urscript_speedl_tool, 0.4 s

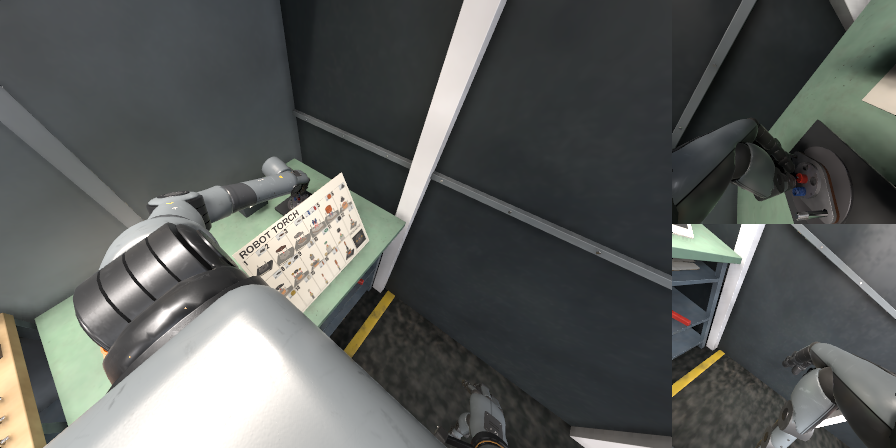R 308 710 -16, 0 100 1, 64 -1 77, 96, tips 17 -13 122, 29 106 123, 6 107 125, -18 107 121. L -156 663 697, -20 97 16, -66 -1 -75, 3, tips 16 -35 124, 24 -52 124, 6 -57 125, -13 -41 61. Base. Head 40 52. Camera 1544, 0 78 62, 100 0 0

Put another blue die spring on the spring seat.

speedl(in_tool([0.000, 0.000, 0.000, 0.00, 0.00, 0.00]), a=5) # right
rq_move(0) # right
set_thumb([0.000, 0.000, 0.000]) # right
set_index([0.000, 0.000, 0.000]) # right
set_middle([0.000, 0.000, 0.000]) # right
set_ring([0.000, 0.000, 0.000]) # right
speedl(in_tool([-0.010, 0.001, -0.042, 0.00, 0.00, 0.00]), a=5) # left
rq_move(246) # left
set_thumb([0.000, -0.002, -0.002]) # left
set_index([0.000, -0.002, 0.000]) # left
set_middle([0.000, -0.003, 0.001]) # left
set_ring([0.000, 0.000, 0.000]) # left
set_base([0.000, 0.000, 0.000])
set_head([0.00, 0.00])
